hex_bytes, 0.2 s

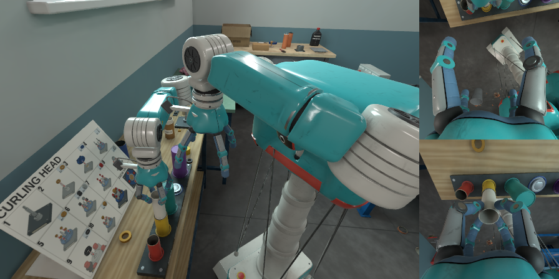R -141 479 408, 1 100 0, 79 -1 62, 29, tips 0 -21 123, 21 0 123, 0 22 123, -22 0 123. L 0 307 388, 0 100 0, -52 0 86, 126, tips 0 73 123, 73 0 123, 0 -73 123, -73 0 123. Base. Camera 663, 1 57 82, 100 -2 0

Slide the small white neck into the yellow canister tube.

8017FC834800800800E1D800800800800800800800800800800800800800800800800800800000800800800800800800800800800800800800800800800
